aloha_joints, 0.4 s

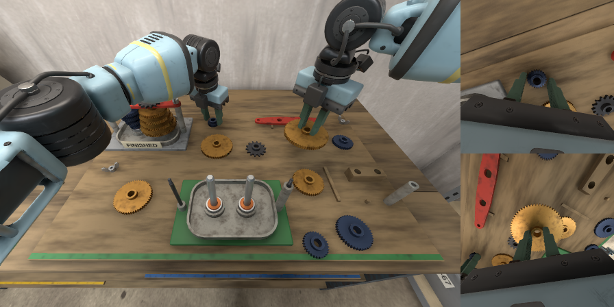R joints 143 36 -102 93 -74 90 -75, 548 -191 122, 0 0 -100, -77 -64 0, 23. L joints 125 3 -93 41 93 -83 8, 692 57 35, 10 -6 -99, -51 -86 0, 42. Torso joints 319. Base. Head 0 49. Camera 220 0 396, 66 0 -75, 0 -100 0
[2.181, 0.044, -1.625, 0.713, 1.624, -1.449, 0.136, 0.38, 2.499, 0.634, -1.780, 1.625, -1.285, 1.565, -1.302, 0.21, 0.319, 0.000, 0.000, 0.000, -0.001, 0.850]

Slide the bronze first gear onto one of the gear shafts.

[2.211, -0.043, -1.618, 0.550, 1.630, -1.536, 0.264, 0.33, 2.613, 0.551, -1.709, 1.811, -1.156, 1.589, -0.840, 0.00, 0.318, 0.000, 0.000, 0.000, -0.001, 0.851]
